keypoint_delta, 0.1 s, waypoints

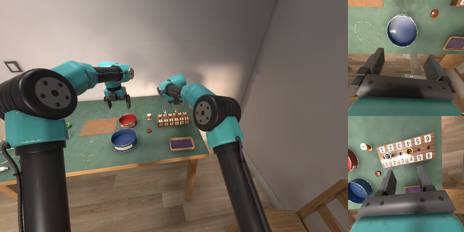R 6 499 783, -5 92 38, 99 1 12, 52. L -297 426 647, 0 100 0, 100 0 -1, 94. Camera 695, 0 61 79, 100 0 0

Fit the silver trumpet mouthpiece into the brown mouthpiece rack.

R451531536497492517497491520 L500500500
